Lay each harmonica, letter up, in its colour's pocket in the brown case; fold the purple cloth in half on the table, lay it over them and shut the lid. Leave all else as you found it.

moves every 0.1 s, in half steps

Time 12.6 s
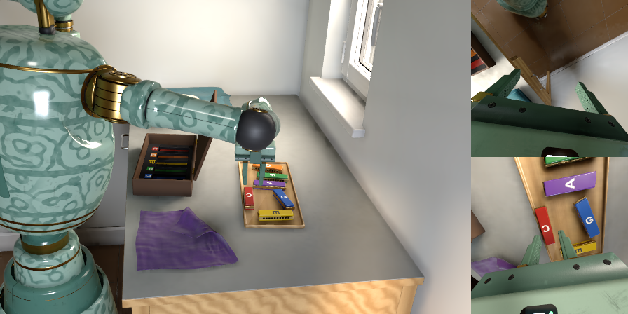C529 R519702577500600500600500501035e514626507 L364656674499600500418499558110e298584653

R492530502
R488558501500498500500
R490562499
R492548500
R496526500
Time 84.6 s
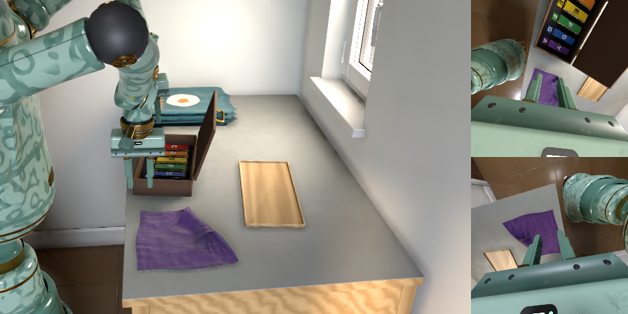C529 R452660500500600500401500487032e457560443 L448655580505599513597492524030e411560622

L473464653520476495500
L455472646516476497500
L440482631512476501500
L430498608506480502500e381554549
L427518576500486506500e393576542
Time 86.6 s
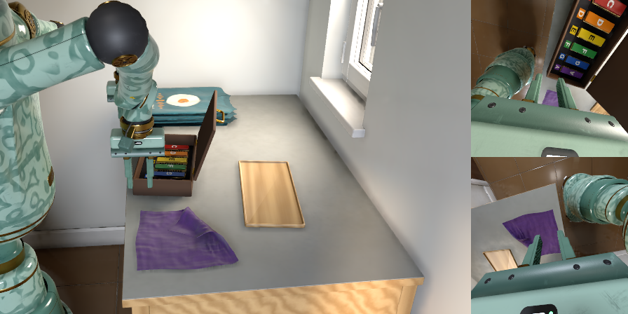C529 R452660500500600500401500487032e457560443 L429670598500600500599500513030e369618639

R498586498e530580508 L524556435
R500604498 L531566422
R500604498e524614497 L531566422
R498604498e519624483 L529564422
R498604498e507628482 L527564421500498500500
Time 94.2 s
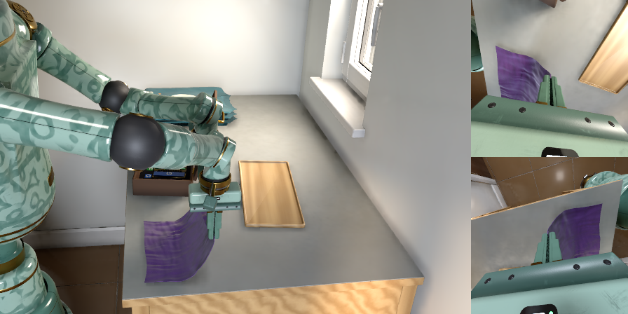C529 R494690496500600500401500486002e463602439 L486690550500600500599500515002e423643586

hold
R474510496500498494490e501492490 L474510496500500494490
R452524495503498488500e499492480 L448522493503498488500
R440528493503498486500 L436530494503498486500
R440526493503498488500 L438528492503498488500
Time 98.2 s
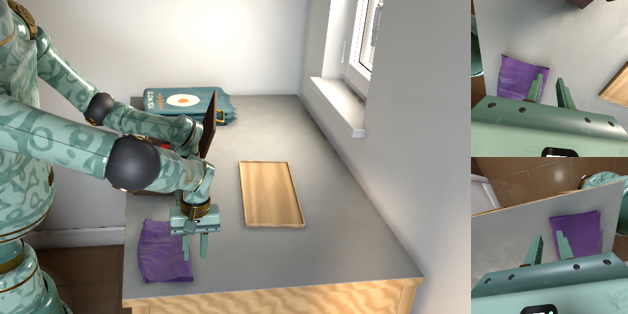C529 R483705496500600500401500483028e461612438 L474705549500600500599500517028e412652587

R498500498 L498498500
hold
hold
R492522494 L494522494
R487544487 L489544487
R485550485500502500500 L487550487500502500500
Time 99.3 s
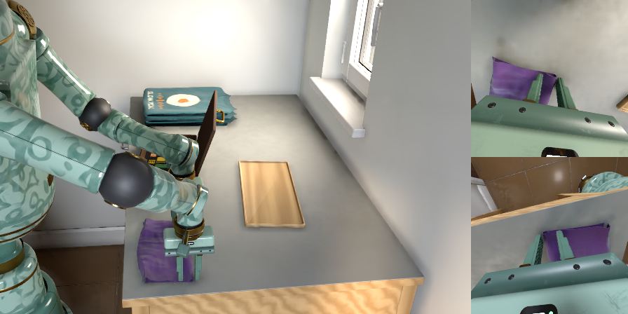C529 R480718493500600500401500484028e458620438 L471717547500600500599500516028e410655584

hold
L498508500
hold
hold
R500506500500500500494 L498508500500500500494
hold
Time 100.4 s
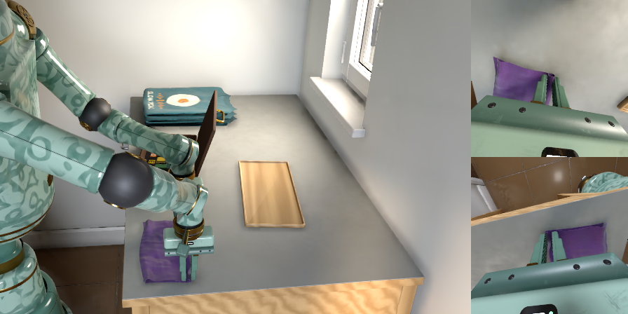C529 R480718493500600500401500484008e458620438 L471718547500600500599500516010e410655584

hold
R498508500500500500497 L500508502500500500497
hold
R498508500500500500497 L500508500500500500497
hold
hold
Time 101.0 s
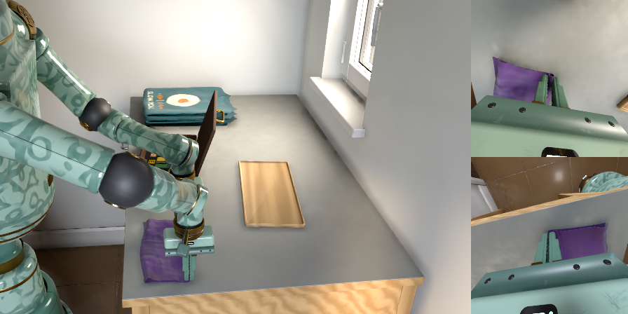C529 R480718493500600500401500484002e458620438 L471718547500600500599500516010e410655584

R498508500500500500504
hold
hold
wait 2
R492482500e506480492 L492484500
R484456497e511462483 L484458497
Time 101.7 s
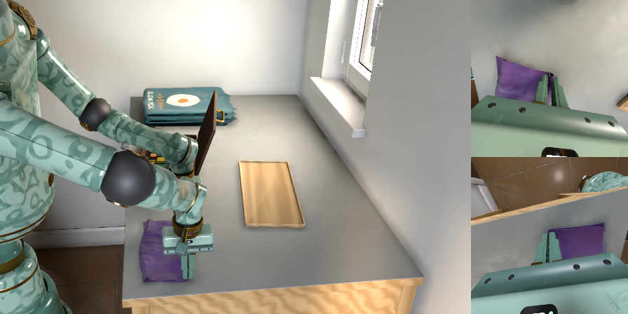C529 R479715493501600500401501484002e459619438 L470715546500600500599500516009e409655585

R480436497e511452477 L480438497
R476430497e509450475 L476430495
R472424494e510446473 L472424494
R470420492e506444468 L472418492
R473418482500500500500e502440464 L477416483502502500500
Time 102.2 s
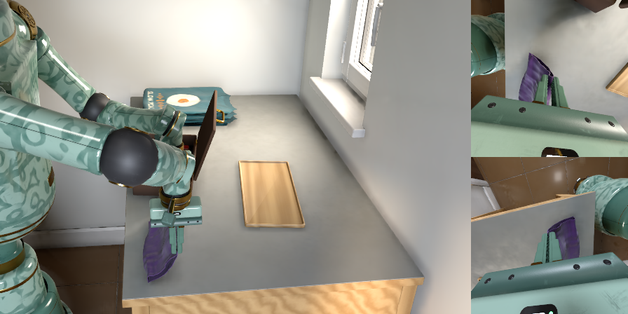C529 R472695491501600500401501484002e461605430 L464695545501600500599499516009e408654591

R476420473500502498500 L482420471502502498500
R482422459500504494500 L492422457500504494500
R489428449501506490500 L501426450500508492500e554456501
R491432445501508490500 L505428444502508492500e562446496
R493436448500508492500 L505434446502506492500e564438494
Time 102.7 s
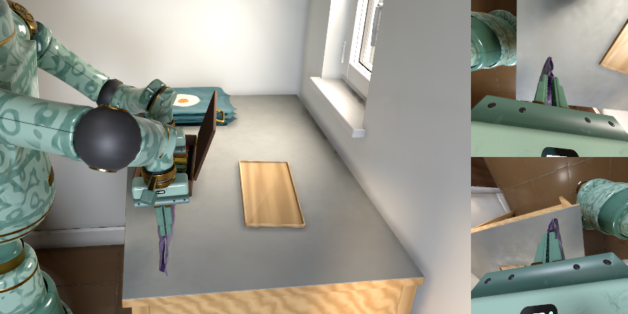C529 R468675479508600501401509489002e457589415 L463675533508600501599492511009e420644591

R496460466500504494500 L502458466500504494500e540456498
L501486490
hold
R500500502
hold
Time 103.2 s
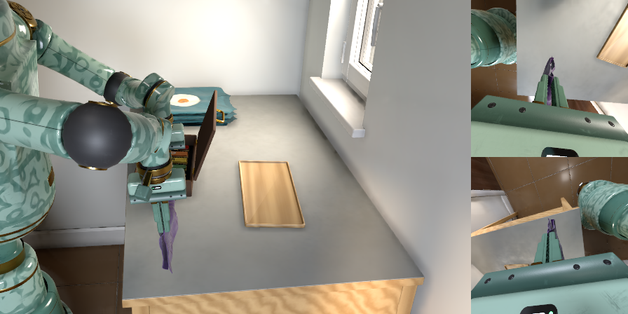C529 R468672476510599501401510491002e455586410 L463672530510599501599490510009e425638591

hold
hold
L500500498
L500500498
hold
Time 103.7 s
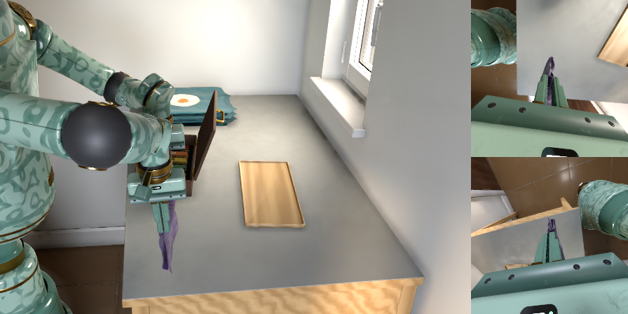C529 R468672476510599501401510491002e455586410 L463672530510599501599490510009e425638591

hold
hold
hold
B500502500
B501508499
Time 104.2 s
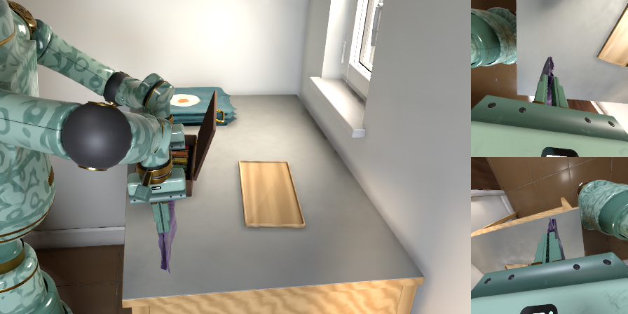C529 R468672476510599501401510491002e455586411 L463672530510599501599490510009e425638591

B501515498
B502523498
B502530498
B503536497
B503541496
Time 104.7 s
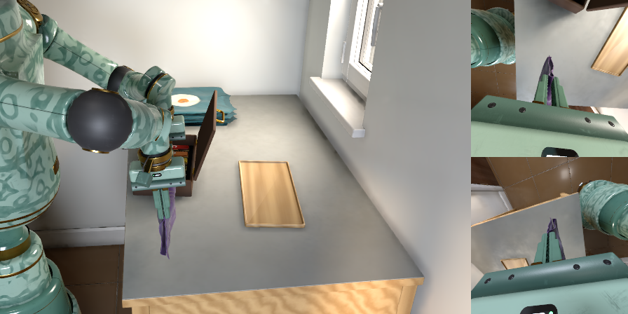C529 R467672491510599501401510491002e453586423 L462672544510599501599490509009e425638604

B504547495
B504552495
B504557494
B505560494
B505562494
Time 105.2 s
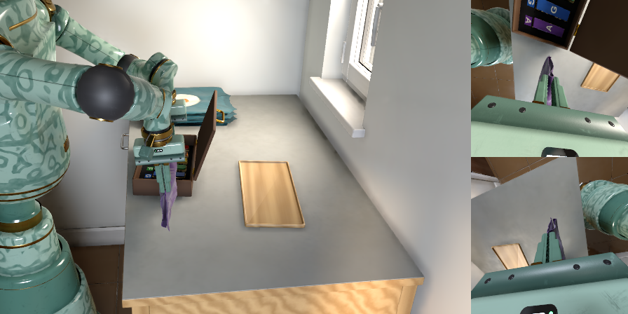C529 R464672516510599501401510493002e449586450 L461672569510599501599490507009e425638631

B505564494
B505566494
B506565494
B505565494
B505563494
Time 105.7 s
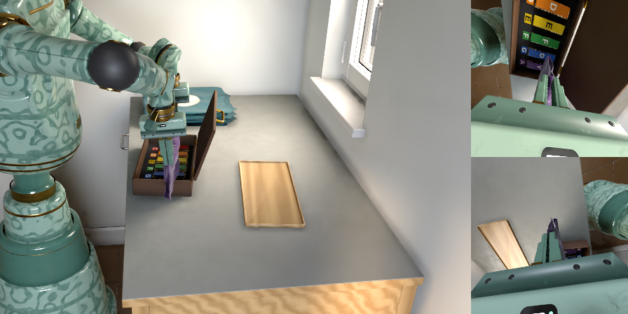C529 R462672552510599501401510496002e446586484 L461672606510600501599490504009e426638665

B505561494
B505558494
B504554495
B504550495
B504544496
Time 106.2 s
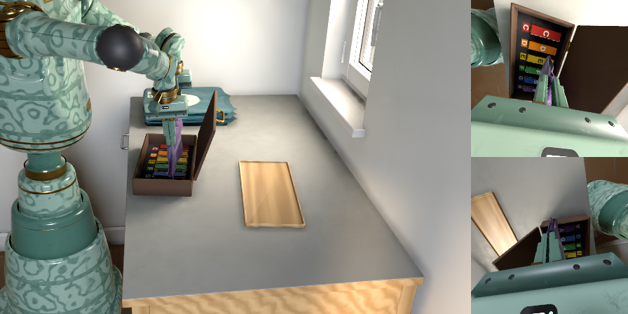C529 R461672580510599500401510498002e444586512 L461672633510599500599490502009e427638694

B503538497
B502533497
B502525497
R498498498 B501518498
B501511499
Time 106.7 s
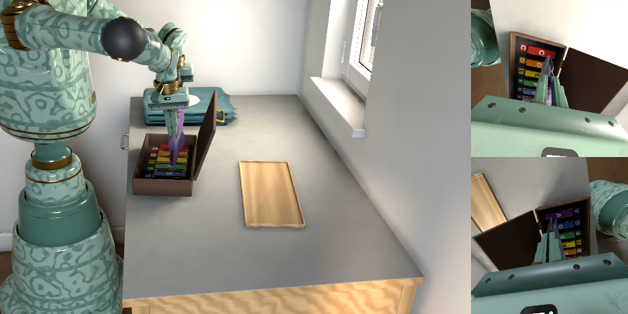C529 R461672593510599500401510499002e442586528 L461672647510599500599490501009e428638710

hold
hold
hold
hold
hold
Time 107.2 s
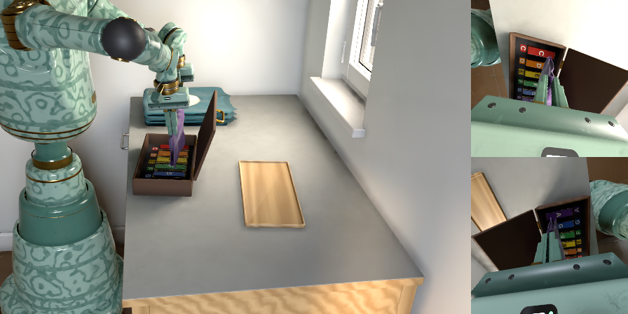C529 R461672593510599500401510499002e442586528 L461672647510599500599490501009e428638711

R512516503500500496500 L512516503500500496500
R524534503500500492500 L524534503500500492500
R530542504501500490500 L528542504501500490500
R528542504501500490500 L526542506501500490497
R520544503501500490500 L518544505501500490500
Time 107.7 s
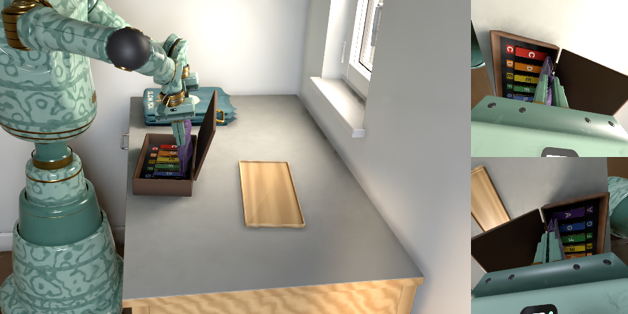C529 R468681594517599500401517499002e444592531 L467682648517599501599483501009e423645709

R510546503501500490500 L508546504499500490500
R490546501498500492500 L490546501499500490500
R472544500500500494500 L472546500500500492500e462530506
R462542500500500494500 L462542500500500494500
R458542498500500494500 L458542498500500496500
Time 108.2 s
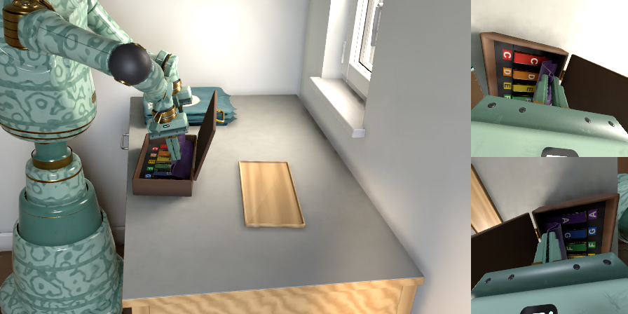C529 R462694594523597500403523499002e444601533 L462694648523597500597477501009e414652710

R458542498500500494500 L458542498500500496500
R460540498500500494500 L460540500500500494500
R464532500500500492500 L464532500500500492500
R466528500501500490500 L466528498500500492500
R468524500501500490500 L470526500501500490500
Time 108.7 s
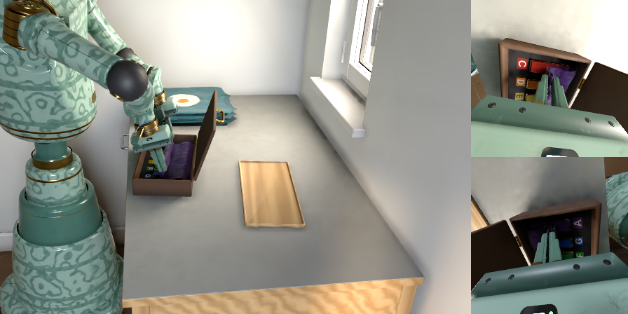C529 R452703594530595500405530499002e442611533 L452703648530595500595470501009e405657713

R470524498501500490500 L470526498501500490500
R470524498501500490500e484542497 L468524498501500490500
R470522498501500490500e476548493 L470522500501500490500
R482512499500500492500e482532495 L482512501
Re492512498 L494504500500500498500
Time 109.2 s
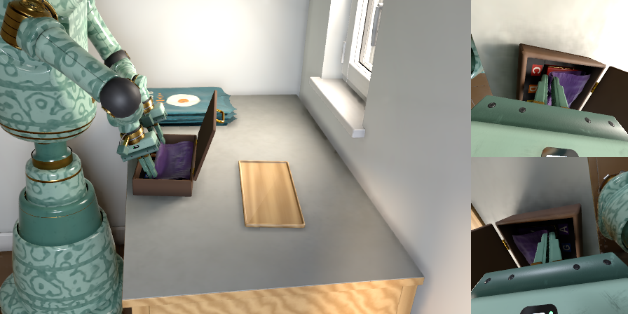C529 R446708594537593501407537499002e438621532 L445708648537593500593463501009e399660715

hold
R500500500 L500500500
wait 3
R500502500
hold
hold
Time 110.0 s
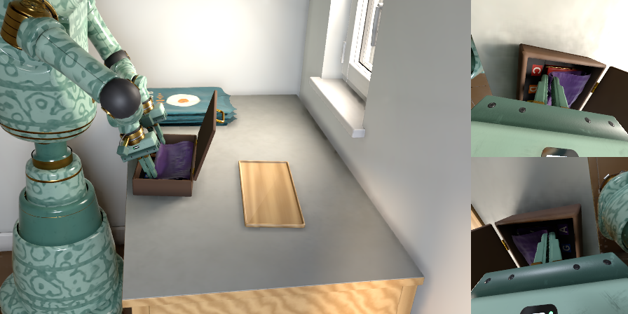C529 R446709594537593501407537499002e438621532 L445709648537593500593463501009e399660715

hold
R500500500500500500516 L500500500500500500516
hold
hold
hold
R492492500500500506500 L492494500500500504500
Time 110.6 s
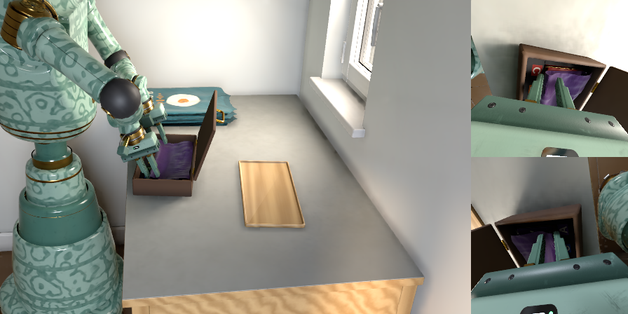C529 R446709594537593501407537499018e438621532 L445709648537593500593463501025e399660715

R480482499499500514500 L482484499499500512500
R482462499499500520500 L482466499499500520500
R498436500499500524500 L494442500499500522500
R514420505498500526500 L506426502499500524500
R524414507501500524500 L512420509501500524500
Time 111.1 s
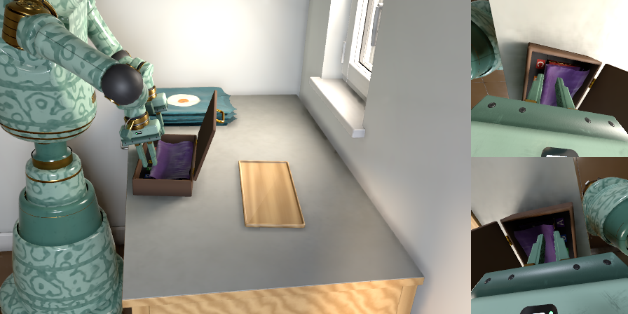C529 R445696594520598500402520499018e441610529 L443697648521598500598479502025e402659713

R539416514501500520500 L508422527501500520500
R559422523503500514500 L503432554499500510500e541452554
R572426534505500510500 L499440578500500504500e529440588
R576430538505500510500 L495448590
R576432538505500510500 L491452594
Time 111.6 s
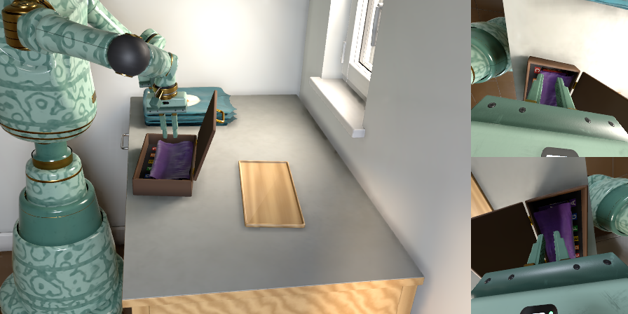C529 R461676601507600504400507499018e445594532 L444680663513599500599487501025e410647727

R576432538506500508500 L491454594
R572432538505500510500 L494464572e474464561
R570430542507502516500 L496482536
R574444544511502523500
R582464545512502527500 L500498500
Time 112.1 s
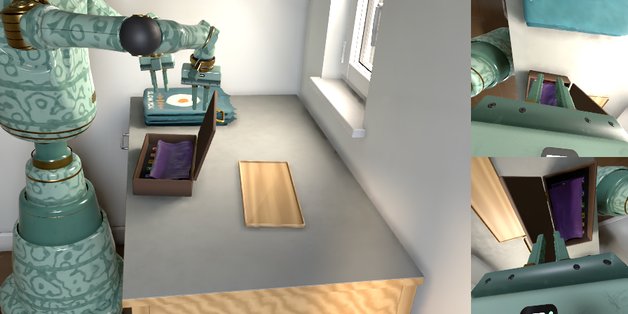C529 R481658611493599510400493500018e450588544 L443673678512599500599488501025e406640740

R580488541512502527500
R568508532511502523500
R561520524507500518500
R545520515505500512500
R522512507
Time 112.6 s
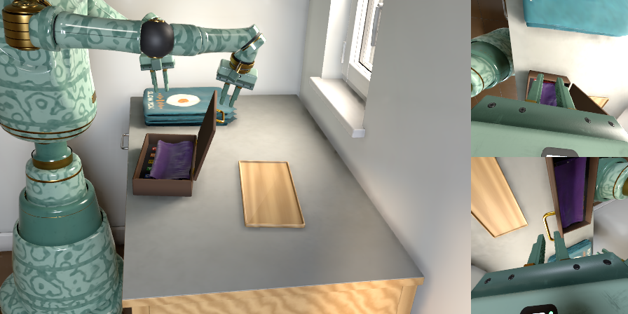C529 R499659620473594519404472498018e454596569 L443673678512599500599488501025e406640740

R506506500500502500500
hold
hold
hold
hold
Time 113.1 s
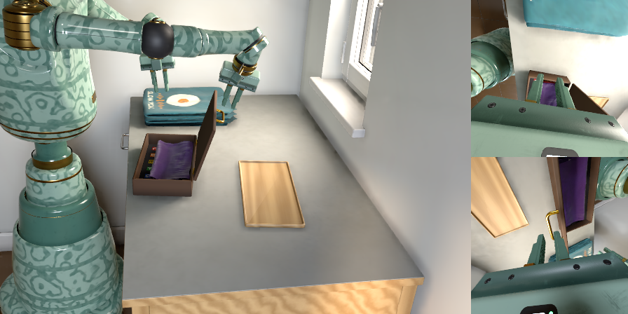C529 R500659620473594520404472499018e454597570 L443673678512599500599488501025e406640740

R496512506
R493526514
R491536516
R489538511
R488540507
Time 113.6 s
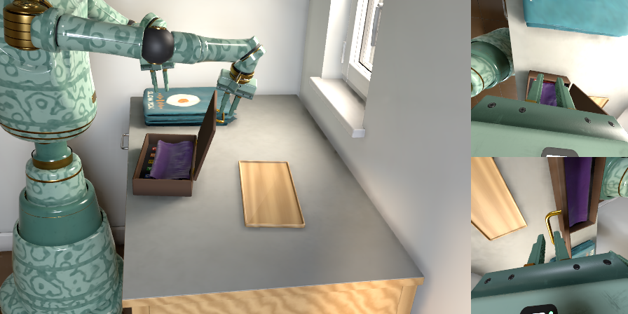C529 R498667623473594520404472499018e454601572 L443673678512599500599488501025e406640740

R488536507
R492522506
hold
hold
R498500498500500500489
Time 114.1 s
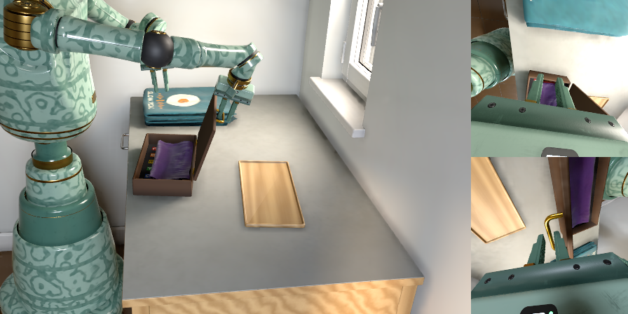C529 R497671624473594520404472499018e454604572 L443673678512599500599488501025e406640740

hold
hold
R502500500 L500500500
R500498500
R484490499500498496500
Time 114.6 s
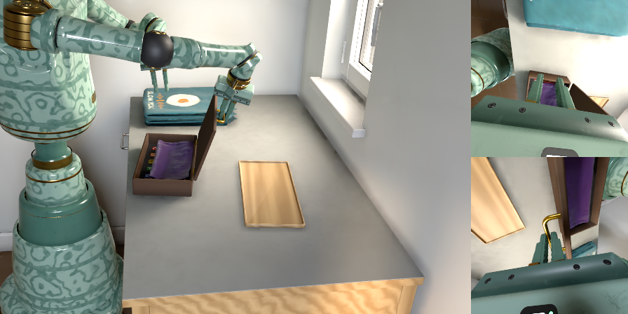C529 R496671623473594520404472499008e453604572 L443673678512599500599488501025e406640740

R466482498499498490500
R446476497499498488500
R434476498501498488500
R424482498501498488500
R418490497501498488500
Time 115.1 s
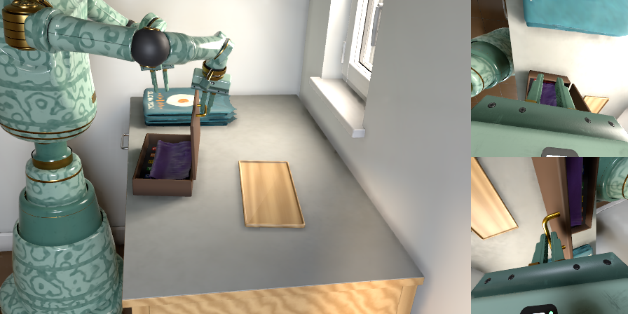C529 R480666623485597520401485500008e453597553 L443673678512599500599488501025e406640740

R414500497501498488500
R412510497501498490500
R416520497500498492500
R420528497498496492500
R424540498498498494500
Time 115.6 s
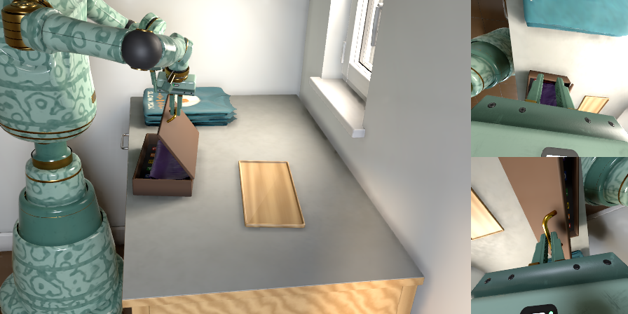C529 R460669623494598520400494500008e450596543 L443673678512599500599488501025e406640740

R428546496498498494500
R436552496498498494500
R444556497498498496500
R454558497
R464554496498498498500
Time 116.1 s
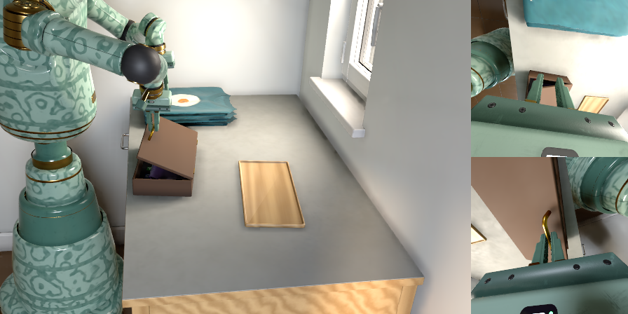C529 R442684622499598520400499499008e449604543 L443673678512599500599488501025e406640740

R474548496
R480544497
R486538497
R490534497
R494528498
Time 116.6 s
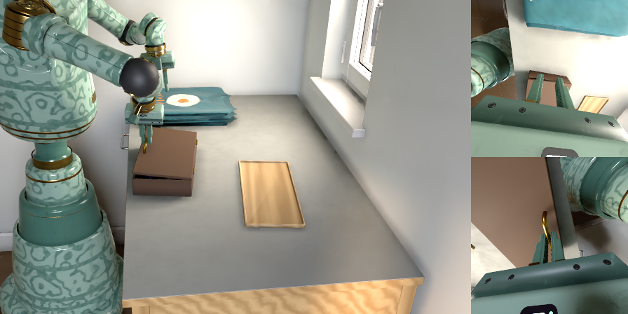C529 R437695622499598520400500499008e447613545 L443673678512599500599488501025e406640740

R496524496
R498516496
R500508496
hold
hold
R502500496498500498527
